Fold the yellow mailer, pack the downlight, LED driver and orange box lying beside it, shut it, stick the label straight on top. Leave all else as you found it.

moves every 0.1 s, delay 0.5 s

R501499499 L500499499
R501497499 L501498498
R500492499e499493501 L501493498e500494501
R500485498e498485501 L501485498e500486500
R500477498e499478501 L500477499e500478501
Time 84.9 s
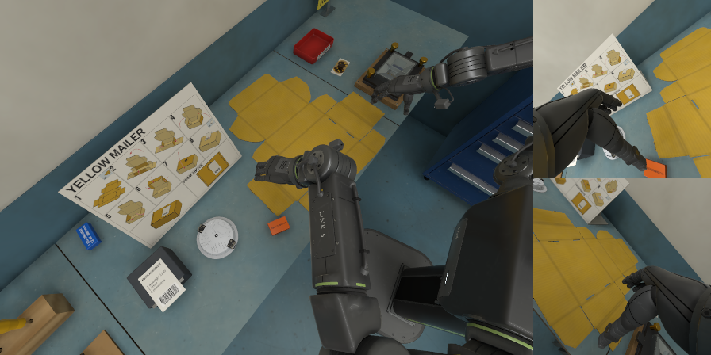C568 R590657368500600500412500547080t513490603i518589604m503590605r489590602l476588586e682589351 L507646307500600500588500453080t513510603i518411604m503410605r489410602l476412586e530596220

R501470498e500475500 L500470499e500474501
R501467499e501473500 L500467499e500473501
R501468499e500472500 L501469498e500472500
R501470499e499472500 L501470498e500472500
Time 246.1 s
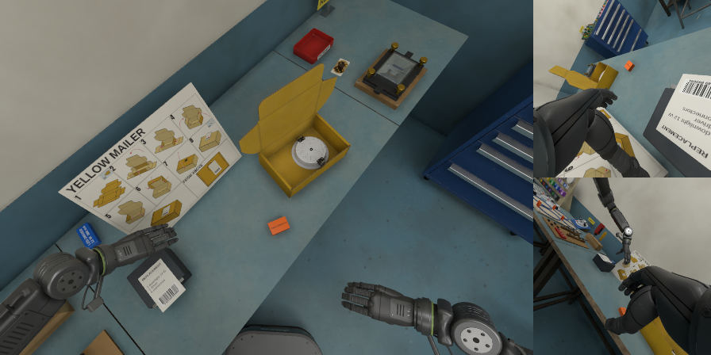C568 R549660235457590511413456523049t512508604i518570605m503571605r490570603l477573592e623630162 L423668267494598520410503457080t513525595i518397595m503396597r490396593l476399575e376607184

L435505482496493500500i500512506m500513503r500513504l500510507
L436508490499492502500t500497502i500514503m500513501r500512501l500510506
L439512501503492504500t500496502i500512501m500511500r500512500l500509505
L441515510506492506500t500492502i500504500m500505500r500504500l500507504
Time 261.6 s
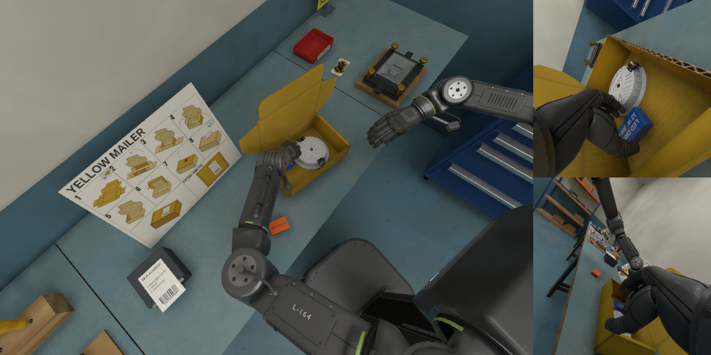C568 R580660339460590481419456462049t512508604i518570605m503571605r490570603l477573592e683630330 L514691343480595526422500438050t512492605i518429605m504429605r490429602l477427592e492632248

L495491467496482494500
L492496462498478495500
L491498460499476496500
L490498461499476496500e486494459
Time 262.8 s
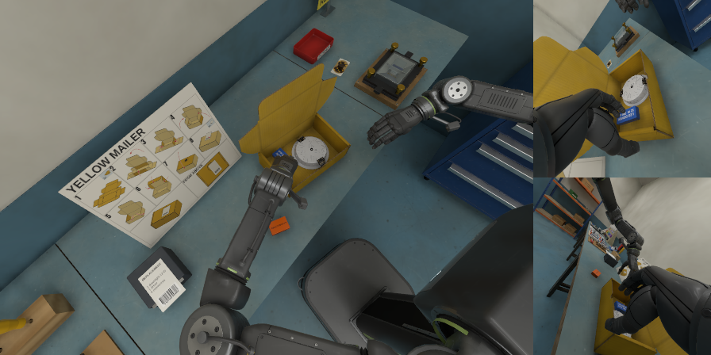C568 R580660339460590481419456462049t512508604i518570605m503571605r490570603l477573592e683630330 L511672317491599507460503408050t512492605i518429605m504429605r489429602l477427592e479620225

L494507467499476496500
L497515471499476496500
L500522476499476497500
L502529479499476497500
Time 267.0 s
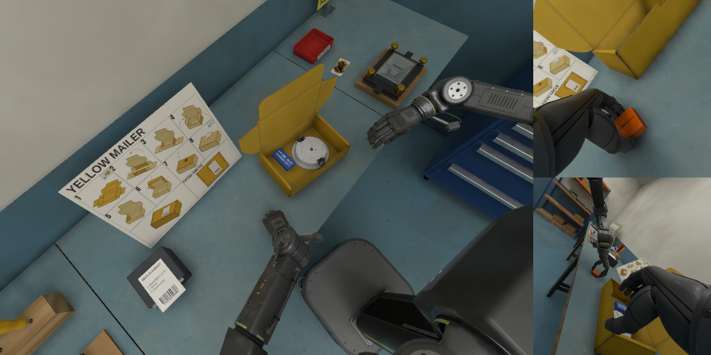C568 R580660339460590481419456462049t512508604i518570605m503571605r490570603l477573592e683630330 L507699288500600500538500408035t513486605i518438605m503438605r489439602l477441592e484632201

L500458499
L500446500500501500500
L500443503500505500500
L501452508500511500500
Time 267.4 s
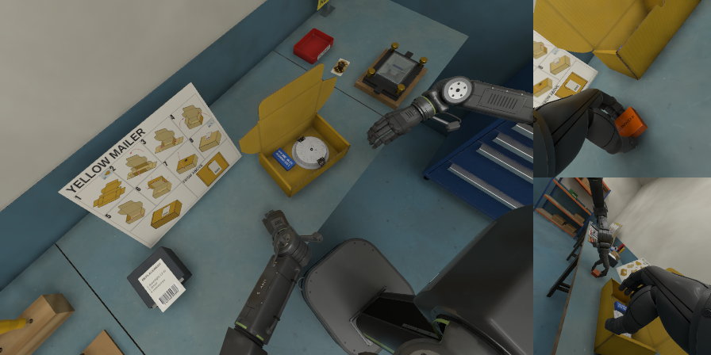C568 R580660339460590481419456462049t512508604i518570605m503571605r490570603l477573592e683630330 L507698288500600500538500408035t513486605i518438605m503439605r489439602l477443592e484632201

L502464514500518500500
L504477520500522500500e494488514
L506487523500524500500e495492518
L509495525501524500500t499484497r501502500l501501500e496496523
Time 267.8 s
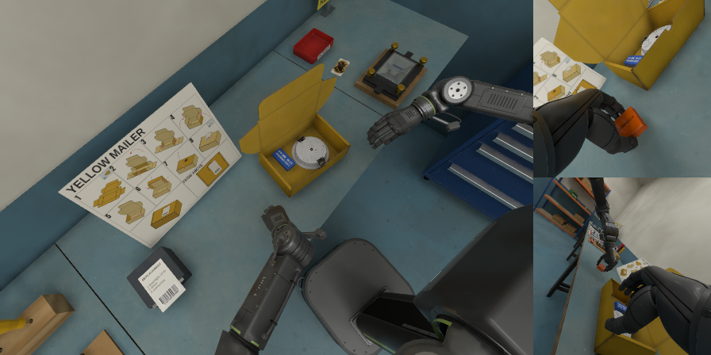C568 R580660339460590481419456462049t512508604i518570605m503571605r490570603l477573592e683630330 L507684288500600500538500407035t513486605i518438605m503439605r489439602l477443592e482627200

L511499526501524500500
L512501527501524500500
L513501528500524500500
L513501528500524500500
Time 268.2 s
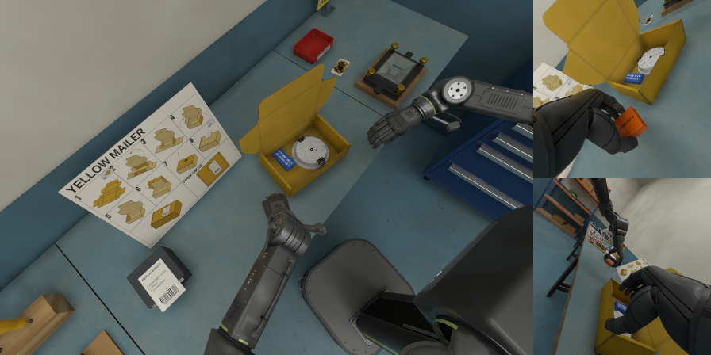C568 R580660339460590481419456462049t512508604i518570605m503571605r490570603l477573592e683630330 L507673293500600499518499402035t513486605i518438605m503439605r489439602l477443592e480621201

L513501527501524500500
L513501527501524500500
L513502527501524500500
L512501527501524500500
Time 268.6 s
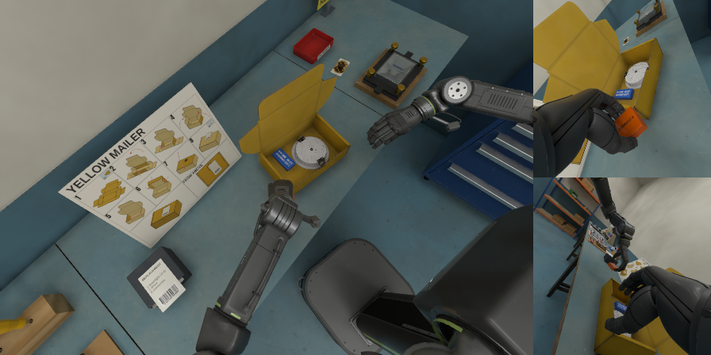C568 R580660339460590481419456462049t512508604i518570605m503571605r490570603l477573592e683630330 L511672302500600500490500400035t513486605i518438605m503439605r490439602l477443592e478620209

L512501527501524500500
L512501527500524500500
L513501528500525500500
L513501527500525500500
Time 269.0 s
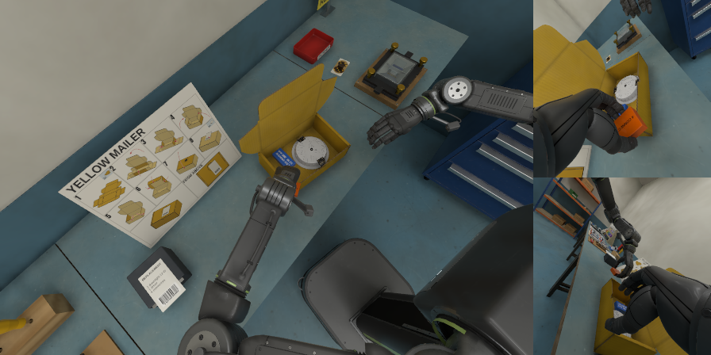C568 R580660339460590481419456462049t512508604i518570605m503571605r490570603l477573592e683630330 L515673312500600500463500407035t513486605i518438605m503439605r490439602l477443592e479621220

L513501526501523500500l499500500
L509501518501516500500
hold
hold
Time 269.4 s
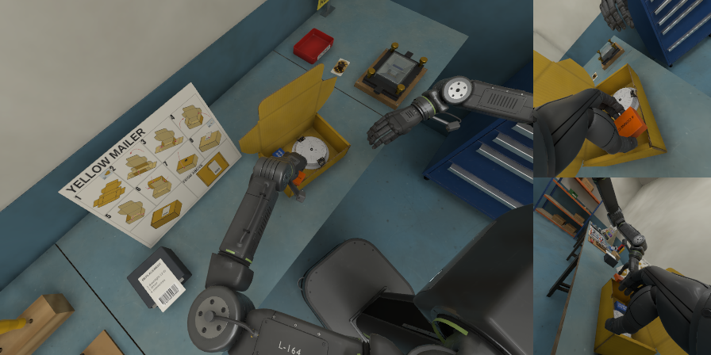C568 R580660339460590481418456462049t512508604i518570605m503571605r490570603l477573592e683630330 L519674322500600499438500421035t513486605i518438605m503439605r490439602l477443592e481622232

hold
hold
hold
hold
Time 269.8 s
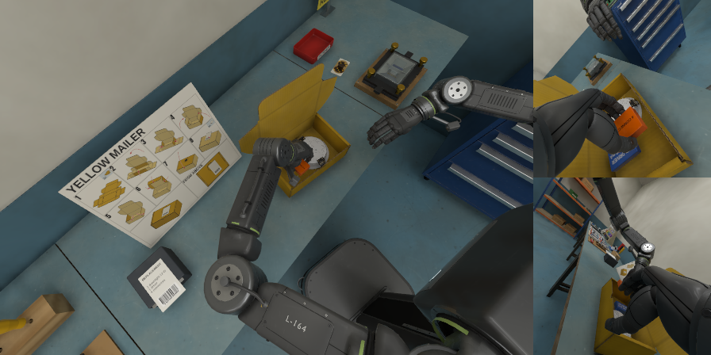C568 R580660339460590481419456462049t512508604i518570605m503571605r490570603l477573592e683630330 L523674330500600500421500438035t512486605i518438605m503439605r490439602l477443592e486624245

L502513496
L504528493
L504540493
L503544495e509518501
L501542497
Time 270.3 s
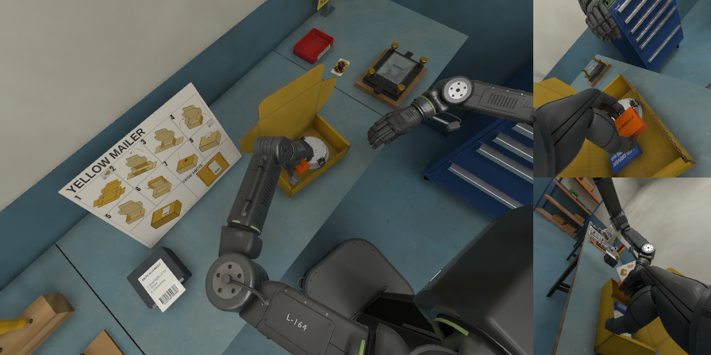C568 R580660339460590481419456462049t512508604i518570605m503571605r490570603l477573592e683630330 L523674330500600500421500439035t512486605i518438605m503439605r490439602l477443592e486624246

L500538499
L498528502
L497519504
L496509504
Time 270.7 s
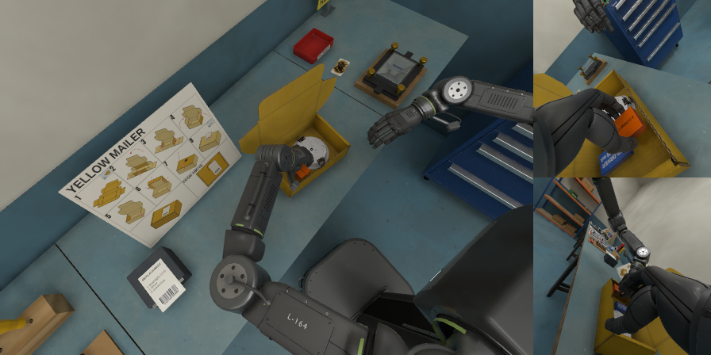C568 R580660339460590481419456462049t512508604i518570605m503571605r490570603l477573592e683630330 L524684329500600500421500439035t512486605i518438605m503439605r490439602l477443592e488628245

hold
hold
hold
hold
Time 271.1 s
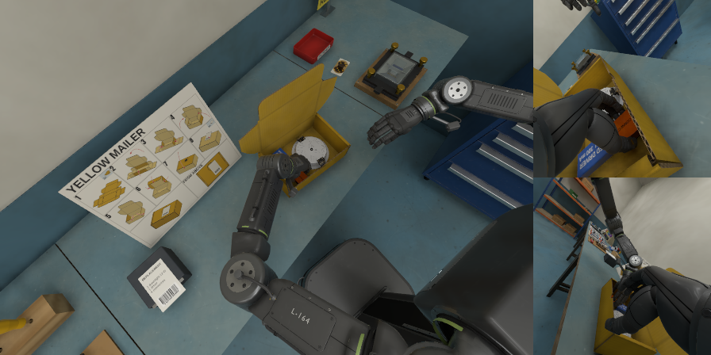C568 R580660339460590481419456462049t512508604i518570605m503571605r490570603l477573592e683630330 L524696329500600500421500439035t512486605i518438605m503439605r490439602l477443592e491633246

Lt500492499i499504499m500503499r500501500l499500500
L500500499t501500500i500501500m500501500r500501500l499500500
Lt500501500i500499500m500499500r500499500l500499500
Lt500501500i500498500m500498500r500498500l500498500
Lt500501500i500497500m500497500r500497500l500497500
Lt500502500i500497500m500497500r500496500l499496500
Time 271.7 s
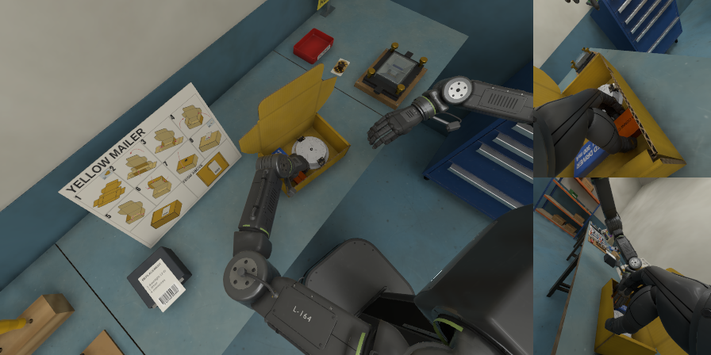C568 R580660339460590481419456462049t512508604i518570605m503571605r490570603l477573592e683630330 L523697330500600500421500439035t512486605i518438605m503439605r490439602l478443592e492634247

Lt500506500i500493500m500493500r500491500l499490500
Lt500504500i500494500r500493500l498483499
Lt500502500l498484499
hold
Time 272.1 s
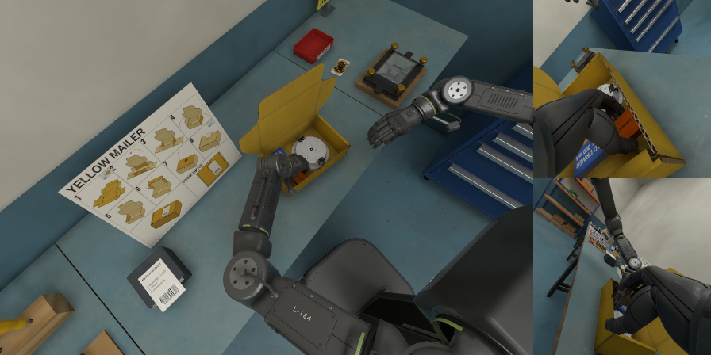C568 R580660339460590481419456462049t512508604i518570605m503571605r490570603l477573592e683630330 L523698330500600500421500439039t513488605i518436605m503437605r490438603l478442592e492634247

L500498499l500500501
L500495499l501504501
L500486499
L500473499
